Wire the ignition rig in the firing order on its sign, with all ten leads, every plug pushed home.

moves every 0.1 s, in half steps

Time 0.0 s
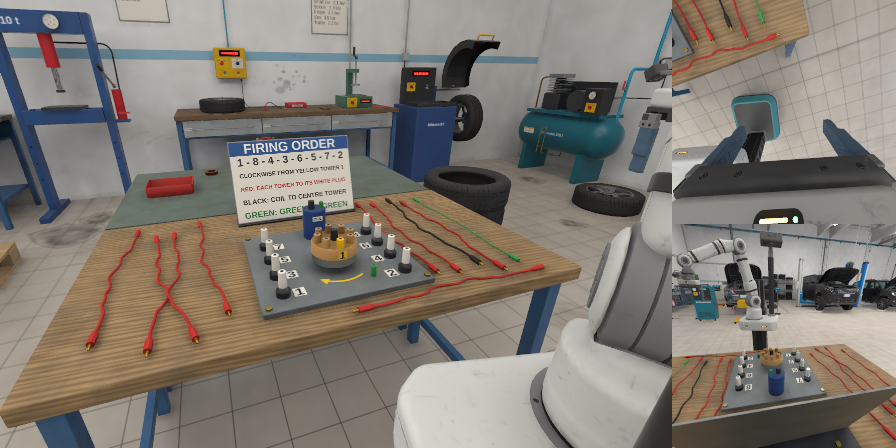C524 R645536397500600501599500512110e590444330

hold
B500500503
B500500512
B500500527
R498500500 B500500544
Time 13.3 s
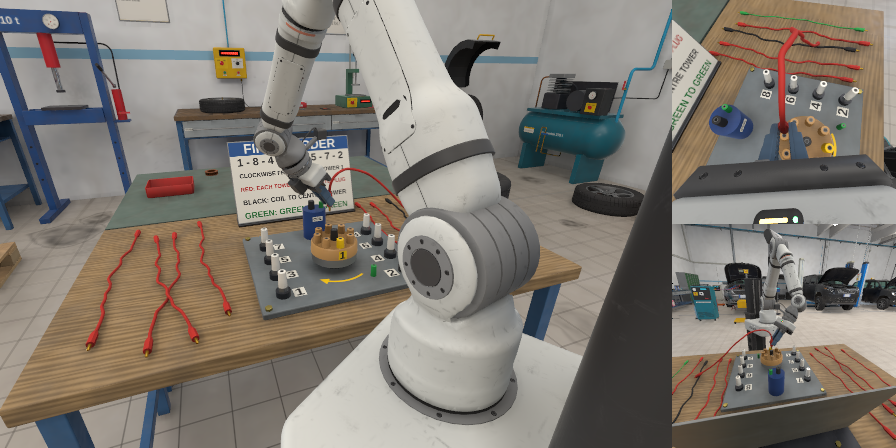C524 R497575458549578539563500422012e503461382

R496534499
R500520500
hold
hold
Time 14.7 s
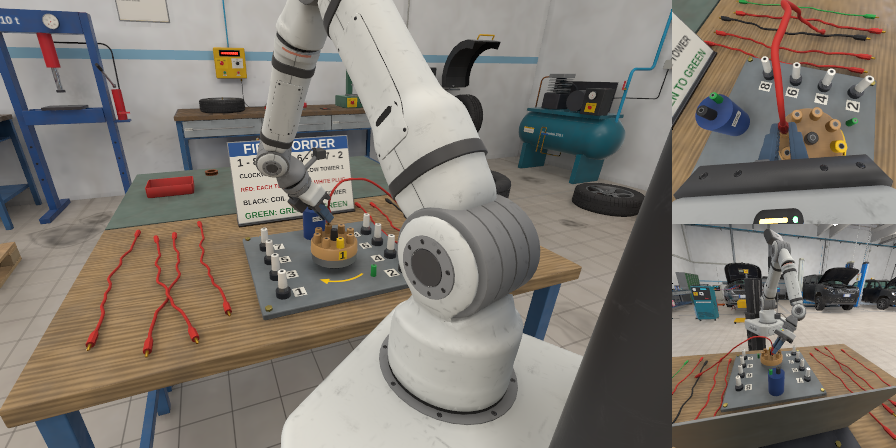C524 R497584458547578541564501423012e500465387

hold
R500510500
R500518500
R500524500498500502500
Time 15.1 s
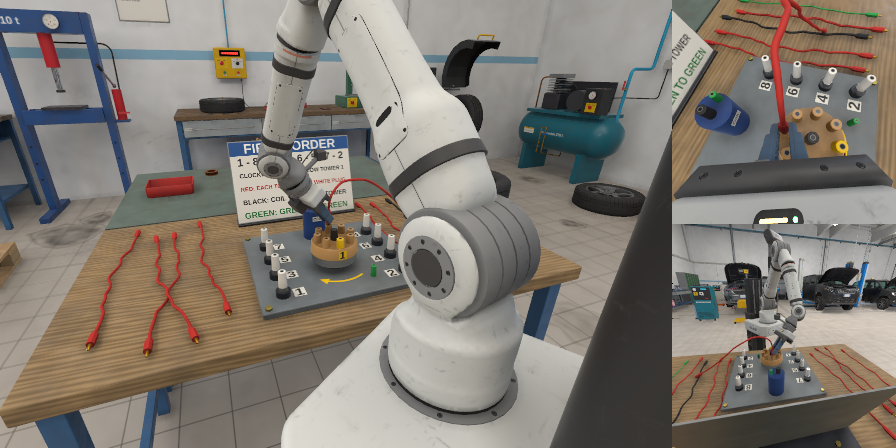C524 R497585458547578541564501423012e500466388

R500530500496500503500
R500526500
R500522500498500500500
R500510500
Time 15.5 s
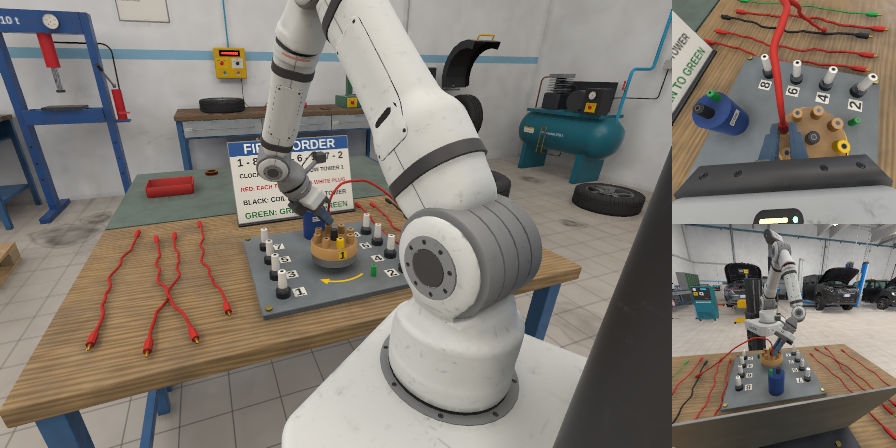C524 R497587458548577541564501423012e499467388

R500500500
R500496500
hold
hold
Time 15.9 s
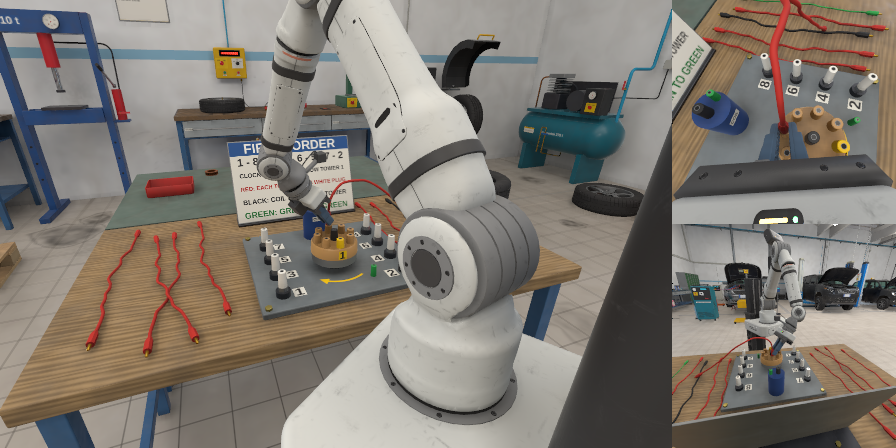C524 R497586458547578540564501423012e500466388

R500496500500500500510
R500496500500500500509
hold
hold
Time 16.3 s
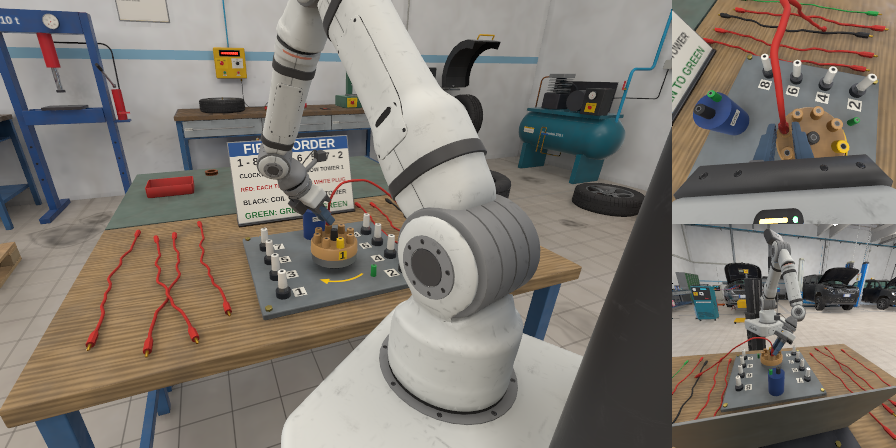C524 R497586458547579540564501423021e500466388

R495494495
R488478490
R483462483498494498500
R480452479491486495500
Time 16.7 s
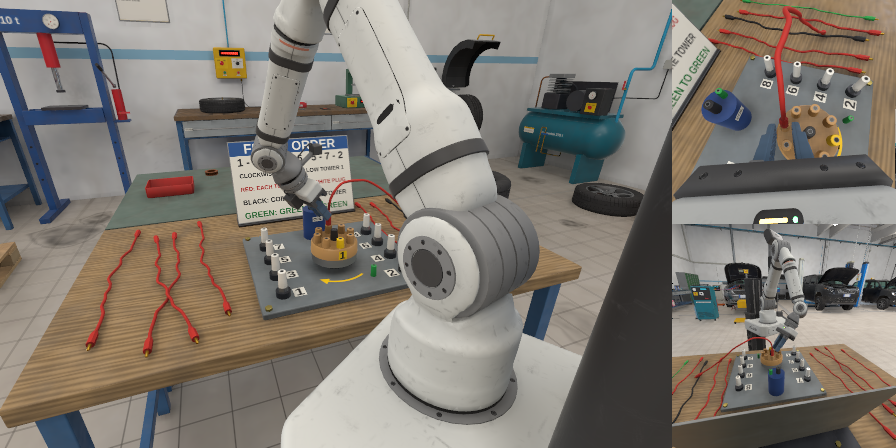C524 R494580456547579540566499425021e500463384

R482454479486480492500
R489464484483474493500
R496478489480470491500
R501484492482468491500
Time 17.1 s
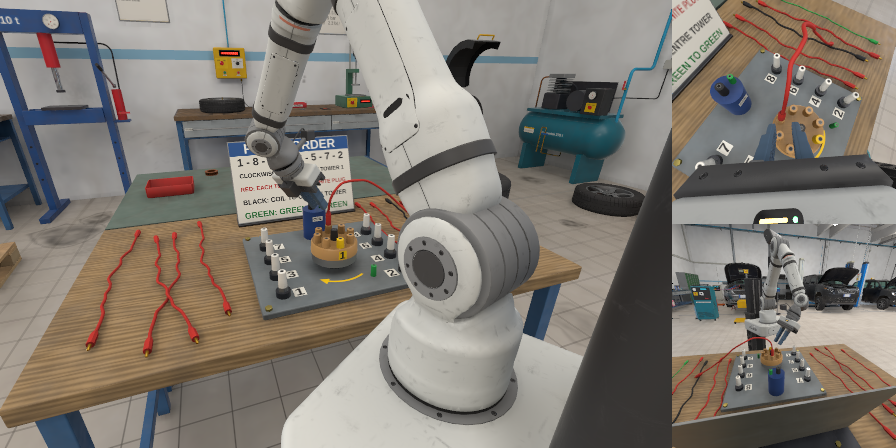C524 R492574452544581539579486441021e503458378

R503488491482468491500
R509490492480468491500
R513492494480470489500
R517496495482470489500
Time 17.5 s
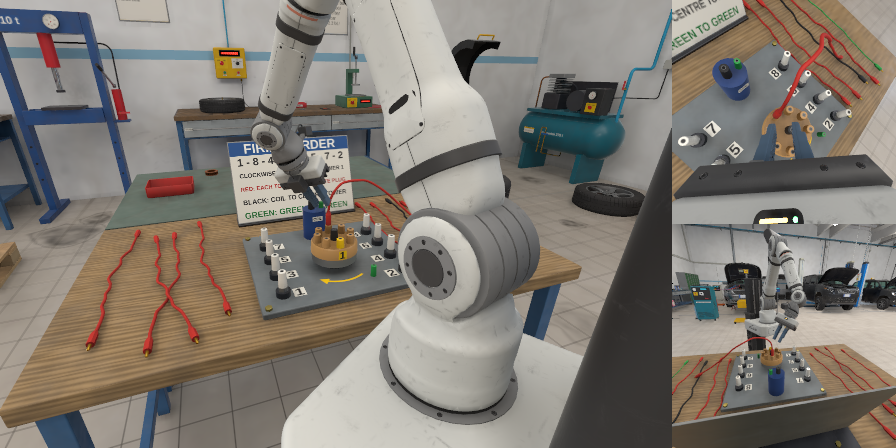C524 R494572451541583538589473464021e506456376

R522500496482470491500
R530502497480470491500
R538504498478470490500
R547508500478470490500
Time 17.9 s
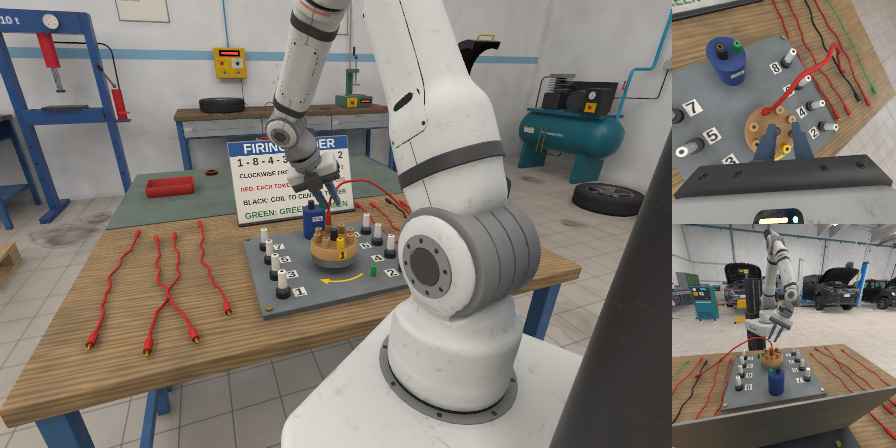C524 R501572450538586534592463489021e510455375

R553512501478470490500
R559516502478472490500
R561518504478472490500
R562520510478472490500
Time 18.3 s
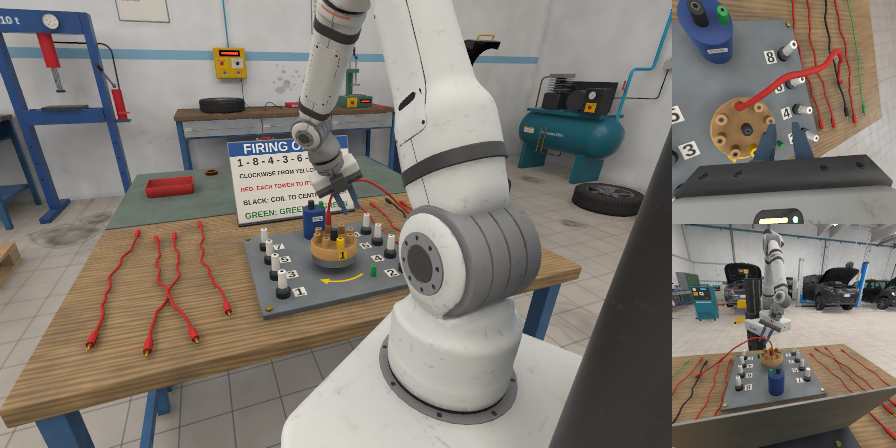C524 R514576451538588528589457515021e515454378

R561518514478470490500
R558518517480470489500
R554518521480470491500
R553516524480470491500
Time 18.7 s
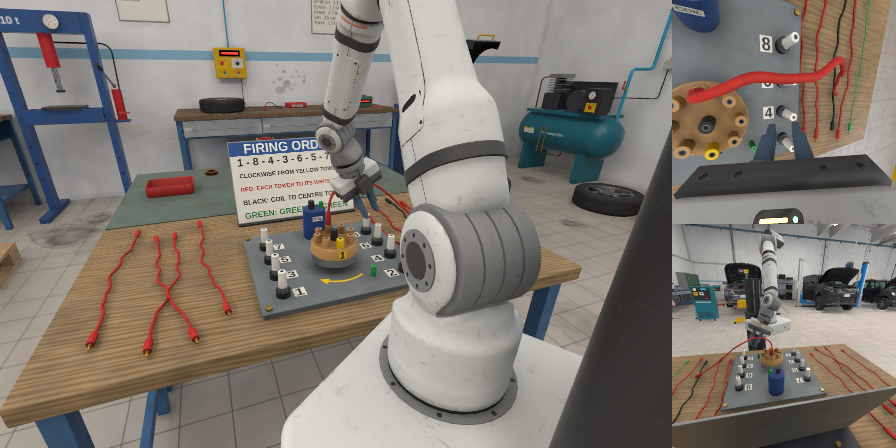C524 R526580455539589523579455541021e520456383

R553516527480470489500
R551516528480468489500
R551518528480468489500
R551518528482470491500
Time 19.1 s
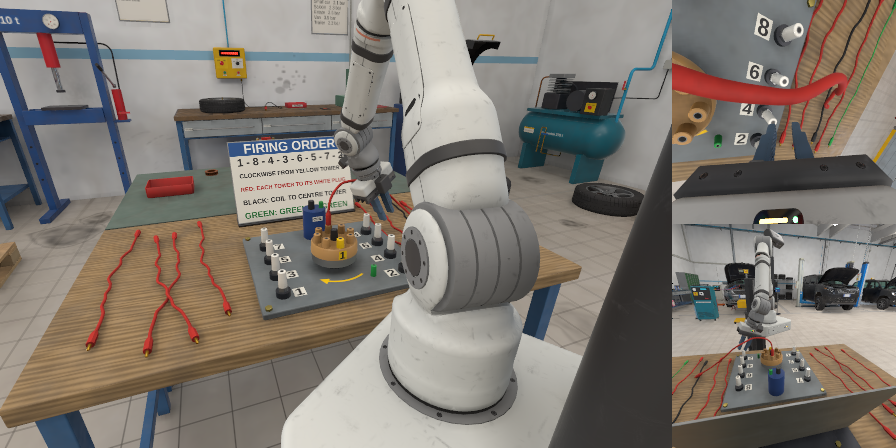C524 R537584461541589519564458564021e524460390

R553518527482470491500
R555518525480468491500
R555520523480468489500
R555518525480470489500
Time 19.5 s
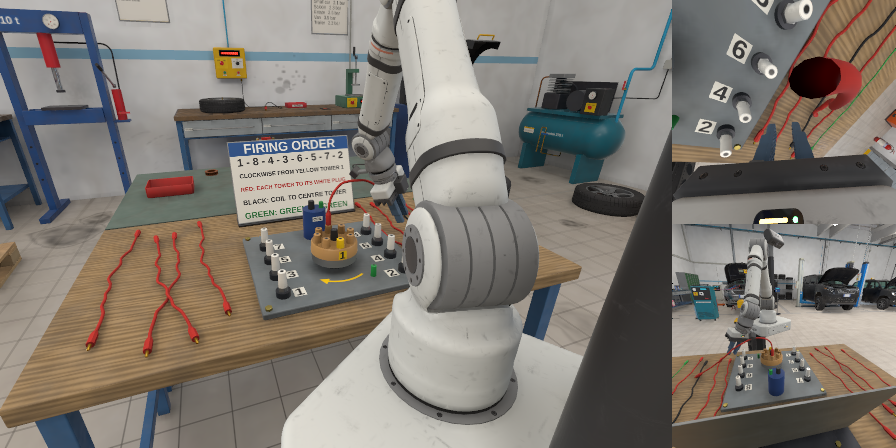C524 R549588467543589515544465583021e529464397

R553518524480470491500
R553518524480470491500
R553518525480470491500
R551518526480470491500
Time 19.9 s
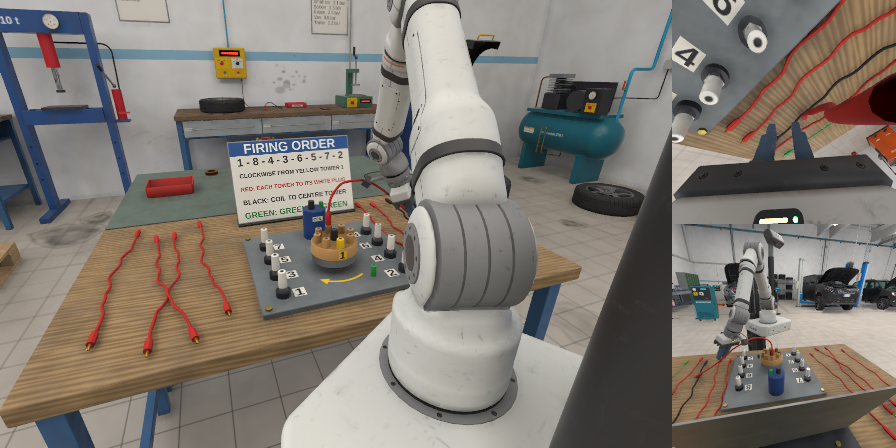C524 R560592472546588511522476595021e534470403

R551516526480468491500
R549514528480468491500
R549516528480470491500
R552520530480470491500
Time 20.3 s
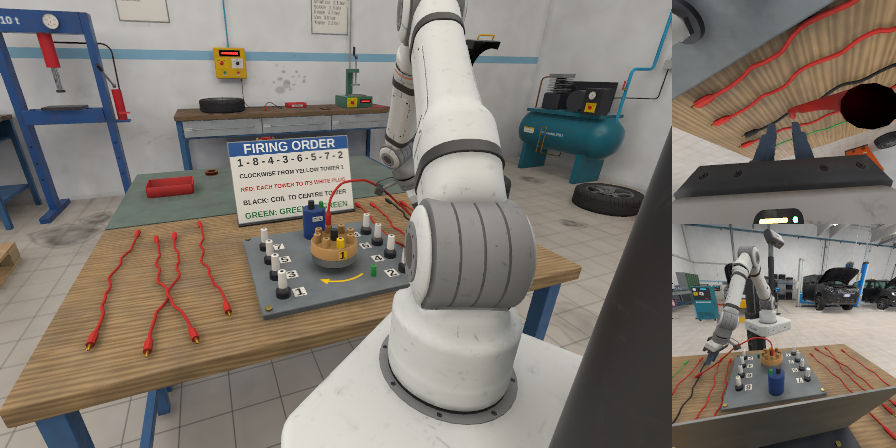C524 R571595478549587509499490600021e539476409

R547522527483472493500
R538522520487478496500
R527518514493486497500
R515514508498494498500
